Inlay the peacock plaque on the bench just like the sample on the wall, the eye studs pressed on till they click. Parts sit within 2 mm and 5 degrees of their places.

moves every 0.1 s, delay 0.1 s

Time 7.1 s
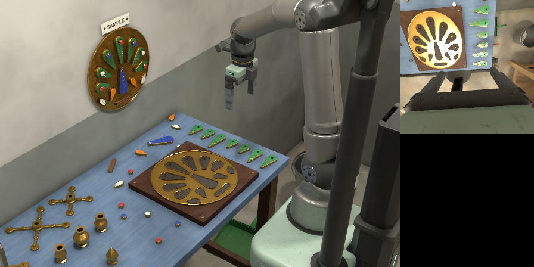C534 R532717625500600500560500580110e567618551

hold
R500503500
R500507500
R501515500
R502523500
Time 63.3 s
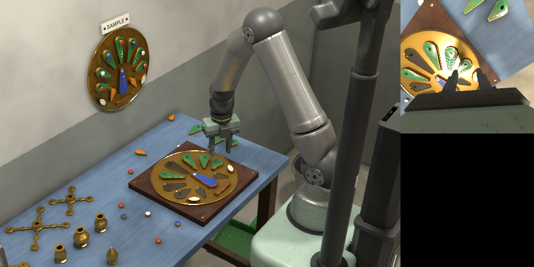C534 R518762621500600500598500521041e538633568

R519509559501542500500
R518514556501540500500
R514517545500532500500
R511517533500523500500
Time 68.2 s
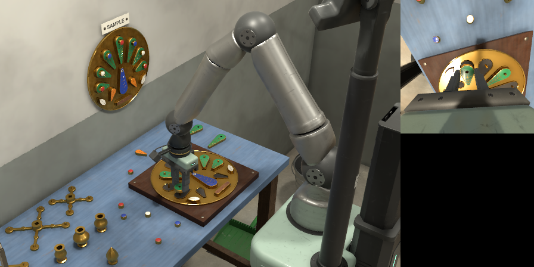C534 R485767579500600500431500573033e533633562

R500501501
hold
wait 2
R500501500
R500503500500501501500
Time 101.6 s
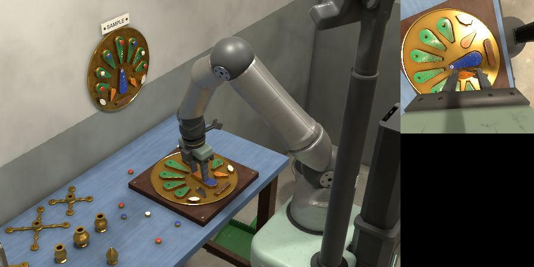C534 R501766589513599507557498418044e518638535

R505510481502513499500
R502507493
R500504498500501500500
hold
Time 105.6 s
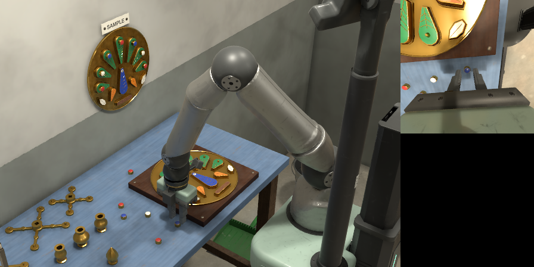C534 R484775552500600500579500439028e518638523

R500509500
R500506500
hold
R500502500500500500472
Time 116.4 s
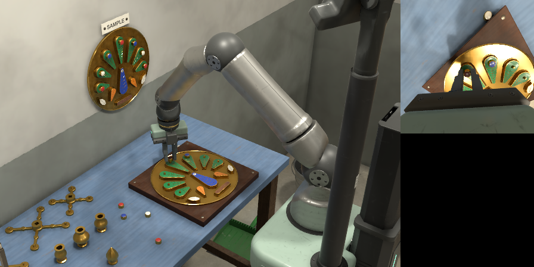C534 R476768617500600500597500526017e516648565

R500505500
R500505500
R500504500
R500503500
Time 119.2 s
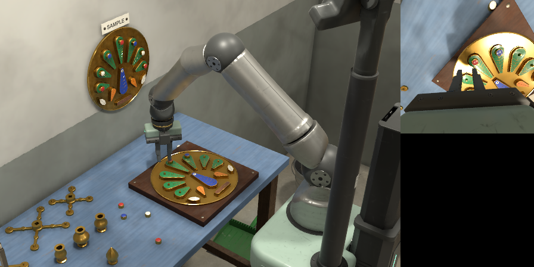C534 R470764610500600500599500517023e515646560

R461500451500516500500
R460502451500516500505
R461506451500516500500
R463511454500516500500
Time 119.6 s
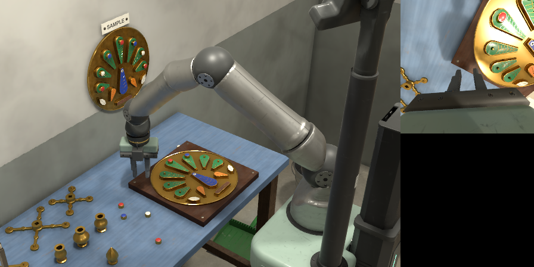C534 R453765589500600500600500492028e508649546

R470515462500513500500
R478516472500509501500
R488513485500505501500
R496509495
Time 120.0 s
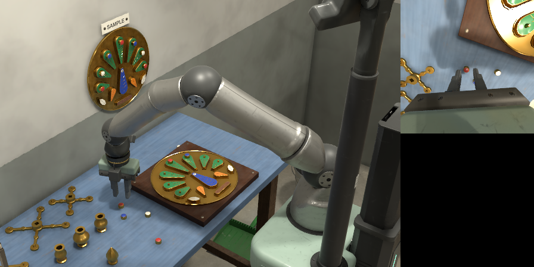C534 R441771573500600500597500475028e501656536

R499505499
hold
hold
hold
R500504500
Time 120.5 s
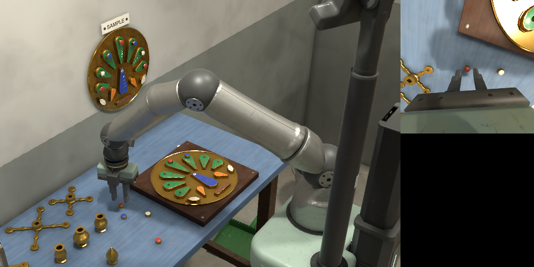C534 R440773573500600500597500474028e500658535

R500509500
R500512500
R500512500
R500510500
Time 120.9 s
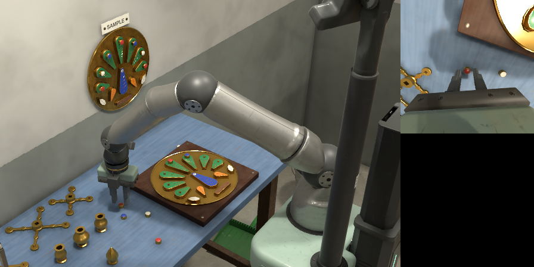C534 R440776573500600500597500474028e499659536

R500506501
R500503501
R500502500500500500472
hold
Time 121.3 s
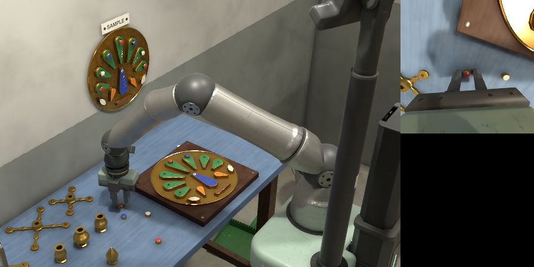C534 R440779573500600500597500474028e497661536

R500500500
hold
R500499500
R500494500
R502487501
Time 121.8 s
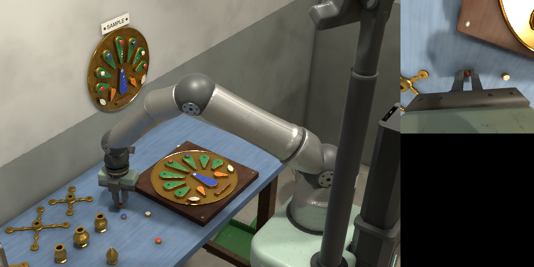C534 R440779573500600500597500474016e497661536

R509478506
R518472511e515478500
R532473519e520474504
R544478526
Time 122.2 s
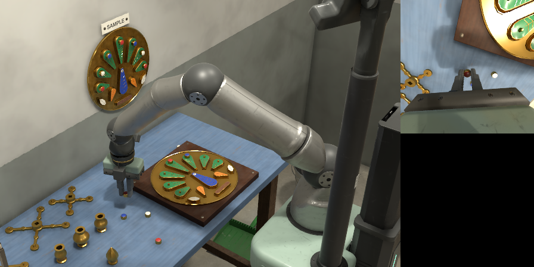C534 R446769576499600500597501474016e502654536

R551487532
R553495533
R554499533
R554500533
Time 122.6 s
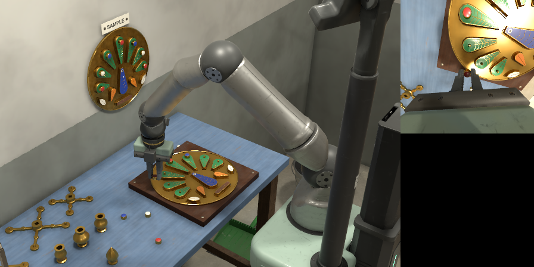C534 R469764590499600500597500474016e513643543

R554500533
R553500533
R553500532
R553500532
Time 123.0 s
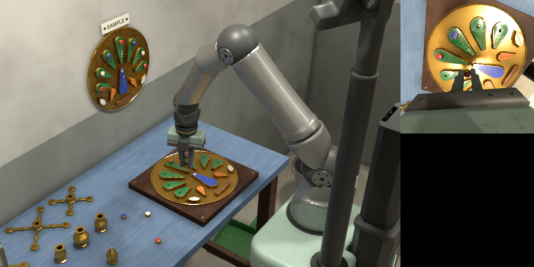C534 R493764605500600500597500474016e522637553

R549501530
R542502525
R528505517
R516507510
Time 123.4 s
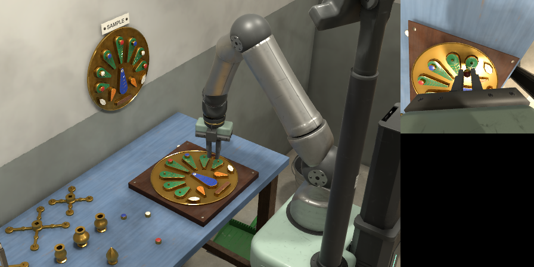C534 R513765617500600500597500474016e530635563

R506508504
R502506501
R500503500
hold
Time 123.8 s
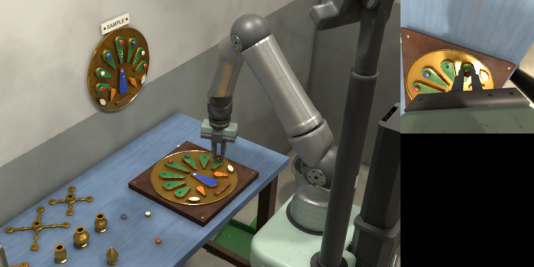C534 R515768619500600500597500474016e531636567

hold
R500501500
R500502500
R500503500
R500504500
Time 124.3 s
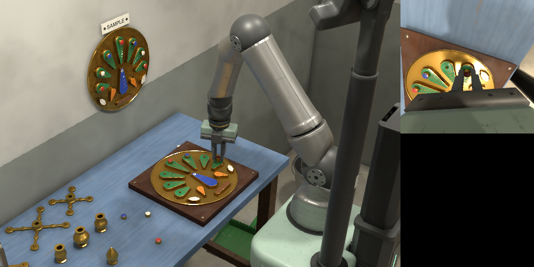C534 R515769619500600500597500474016e531637567

R500505500
R500505500
hold
R500501500500500499500
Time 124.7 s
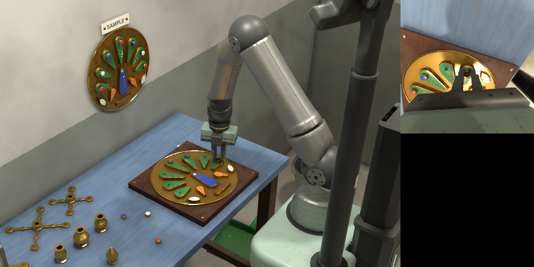C534 R515770619500600500597500474016e530638569

hold
hold
hold
R500504500
R500507500
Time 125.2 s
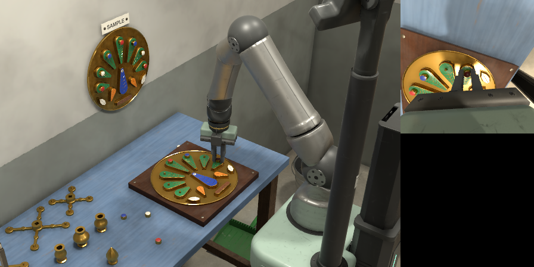C534 R515771619501600500597499474016e529638568

R500510500
R500511500
R500511499
hold
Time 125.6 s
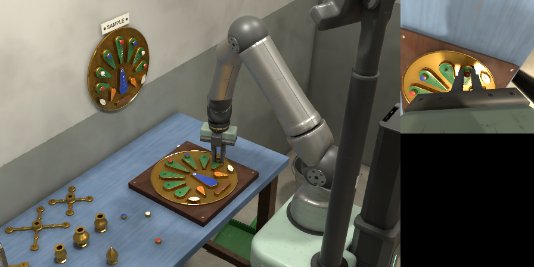C534 R515771619500600500597500474016e529638569

R500506499
R500501499499500500510
R500500499499500500507
R500500500
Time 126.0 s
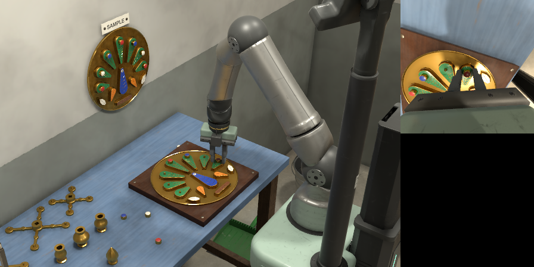C534 R515771619500600500597500474026e529638569

hold
hold
hold
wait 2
R500495500
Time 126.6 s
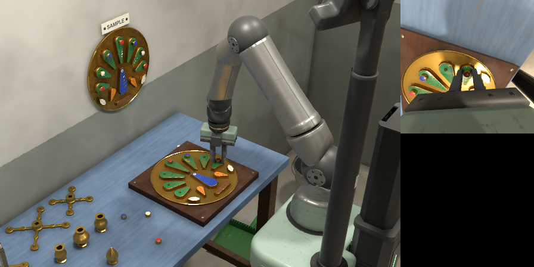C534 R515771619501600499597499474023e529638569

R500489500
R499485501
R497485503500497500500
R489491510500489500500
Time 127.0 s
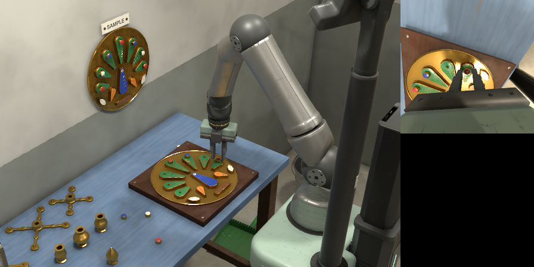C534 R515767619500600499597499474023e531636567

R480497519500480500500
R470500529500470500500
R462500536500462501504
R458501539500458501500e487524525
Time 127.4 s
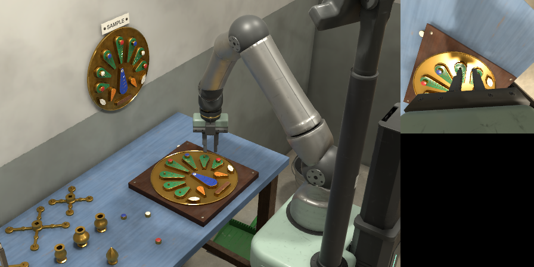C534 R507764627501600500600499504023e529639570

R457502540500458500500e487528526
R460506536501461500500
R467511532501466501500
R477515522500477501500
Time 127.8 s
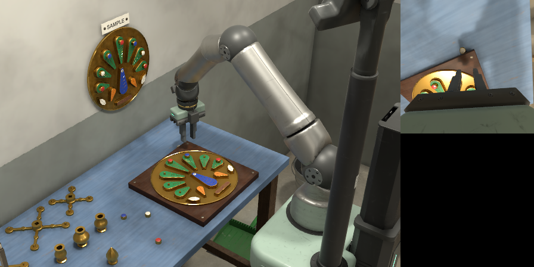C534 R489766644501600500578499562027e524651582

R487516512500488501500
R494513505500494501500
R498509501
R499505500
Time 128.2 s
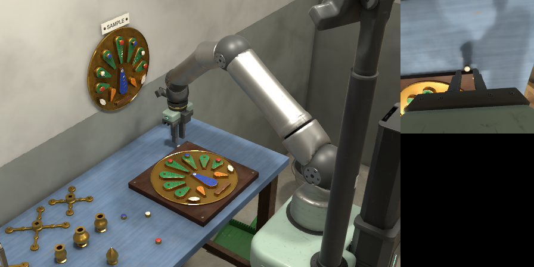C534 R482772650500600499561501579027e522660589

hold
hold
R500505500
R500509500
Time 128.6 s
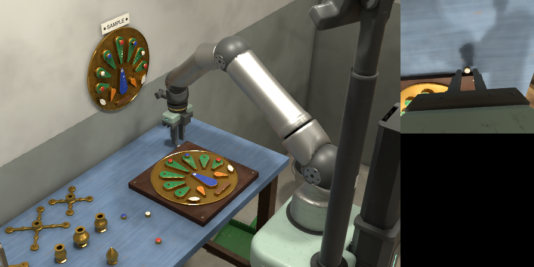C534 R481773650500600499561501579027e522661590

R500512500
R500512500501500499500
R500509500
R499506500500500500500
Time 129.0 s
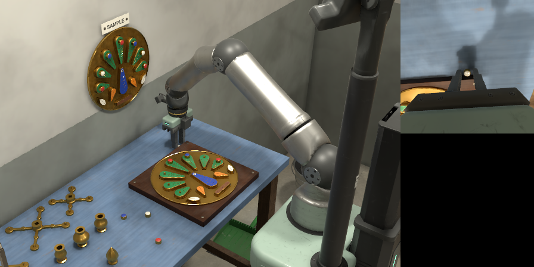C534 R481778651500600500561500579027e521664591

R500503500
R500502500500500500473
hold
hold
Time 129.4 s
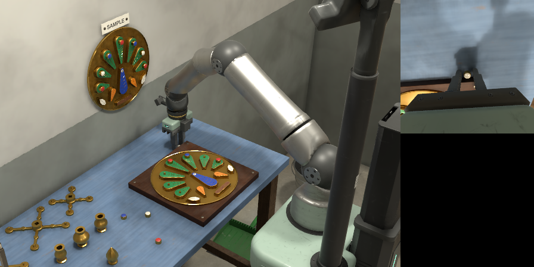C534 R481779650500600500561500579025e520665591

hold
R500499500
R500494500
R500487500
R500478500
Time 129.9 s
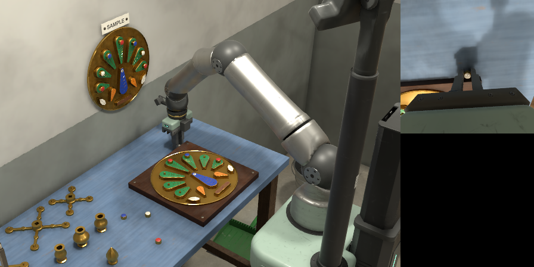C534 R481779651500600500561500579017e520664591

R500472500
R500473500
R501478499
R504487495
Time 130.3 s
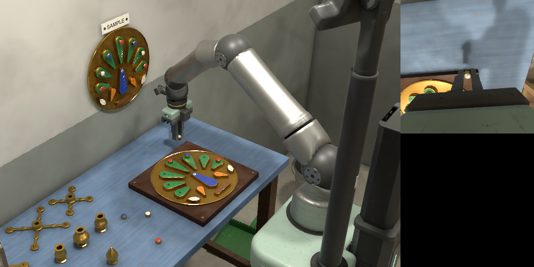C534 R481768650500600500561500579017e523658588

R509495490
R518500480
R528500469
R534500462
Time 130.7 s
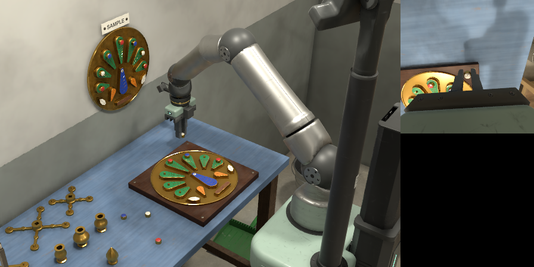C534 R486765645500600500561500579017e526652585

R535502461
R529505466
R522507475
R512508486
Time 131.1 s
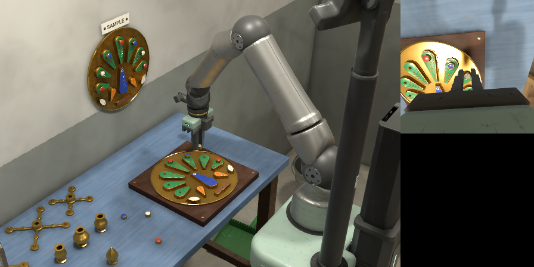C534 R500765629500600501561500579017e533641577

R505506495
R501503499
hold
hold
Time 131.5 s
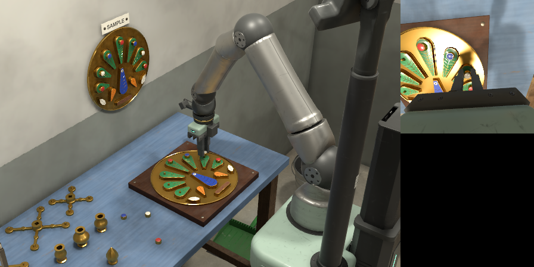C534 R503768625500600500561500579017e534640576

R500501500
R500502500
R500503500
R500504500
R500504500
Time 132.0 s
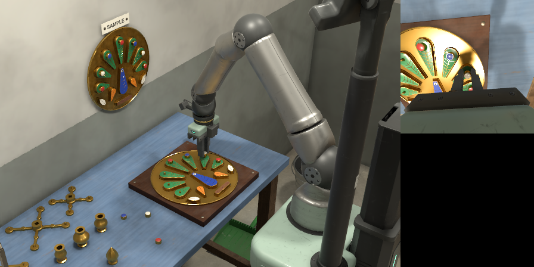C534 R503769625500600500561500579017e533640577

R500504500
R500504500
hold
R500500500
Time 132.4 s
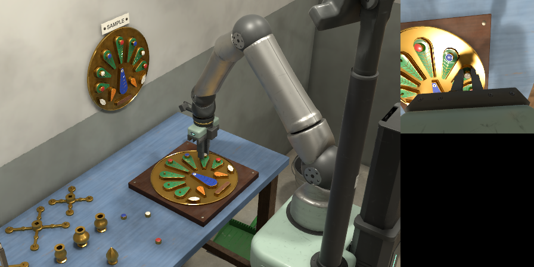C534 R503771625500600500561500579017e533641577

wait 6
R500504500
R500507500
R500509500
R500511500
hold
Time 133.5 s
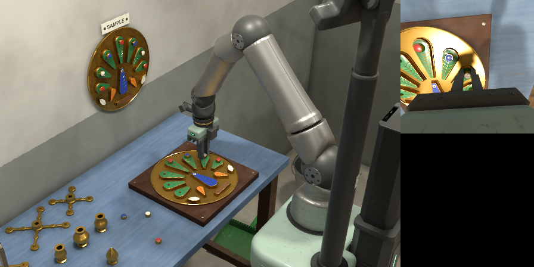C534 R503771625500600500561500579017e532641578

hold
R500506500
R501502500500500500510
R501501500500500500506
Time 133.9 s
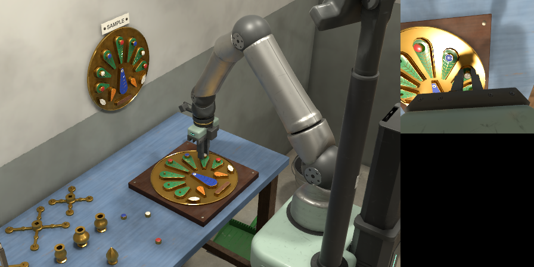C534 R503771625500600500561500579017e532641578

R500500500
hold
hold
hold
hold
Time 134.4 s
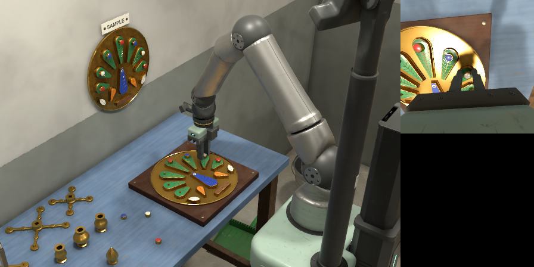C534 R503771625500600500561500579023e533641578

hold
R500495500
R500489500
R500486500
R500486500
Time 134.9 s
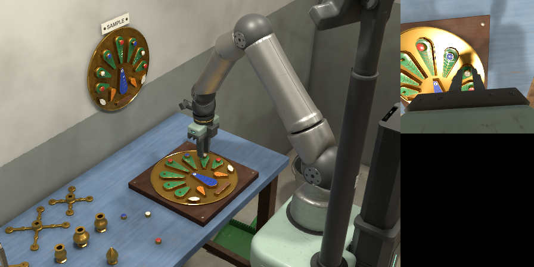C534 R503768625500600500561500579023e533640577

R498490498
R494496493500498500500
R484499483500495500500
R474500472500492500500
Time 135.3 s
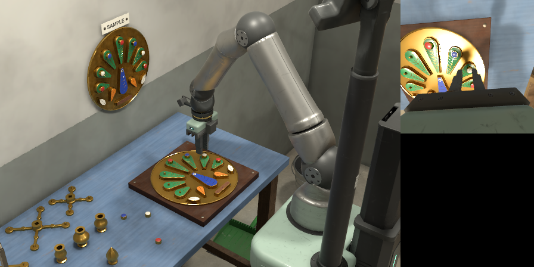C534 R501764623500600500559500581023e535638574

R466500462500490500500
R460500456500488500503
R458500454500486500500
R457501453500486500500
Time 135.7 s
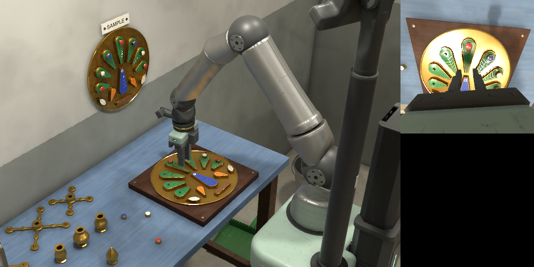C534 R485764606500600500545500589026e529637566

R457501453499487500500
R457500453499487500500
R458500454500486500500
R458502453500486501503
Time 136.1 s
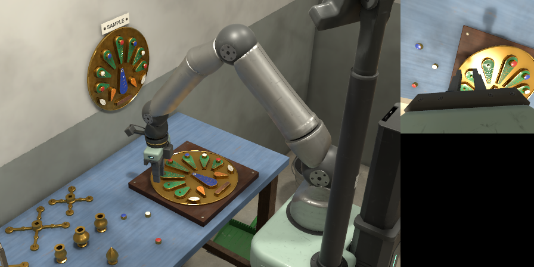C534 R466764585501600500525500597026e522639558

R458506454500487501500
R460511457500488500500
R468515465500490500500
R477516475500493501500
